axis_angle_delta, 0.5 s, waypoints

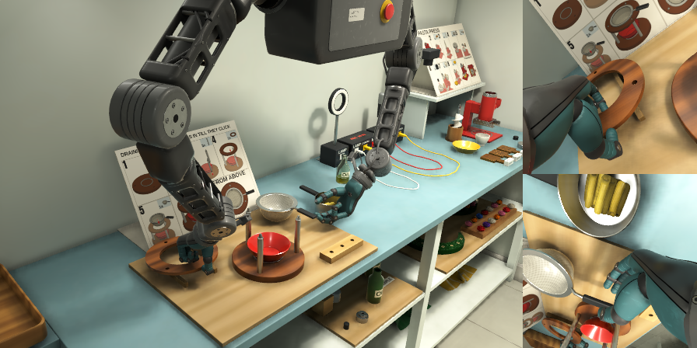R 93 -110 863, 31 95 -9, -3 -8 -100, 32, tips 15 23 124, 24 70 125, 6 70 125, -10 40 66. L 134 296 821, 0 0 -100, -100 0 0, 17, tips 17 -24 106, 17 -69 108, 6 -43 68, -10 -40 60. Base. Camera -709 892 1538, 66 -63 -41, -69 -73 2

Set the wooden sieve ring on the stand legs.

right position: 0.0 0.0 0.0; gripper: 3.2; thumb: 0.0 -0.1 0.0; index: 0.0 0.0 0.0; ring: 0.0 0.0 0.0
left position: -2.8 -3.7 9.6; rotation: -0.41 -0.90 -0.14 0.1; gripper: 0.2; thumb: 0.1 -0.8 -0.3; index: 0.2 1.1 -0.5; middle: 0.0 0.0 -0.4; ring: 0.0 -0.1 -0.3
base: 0.0 0.0 0.0
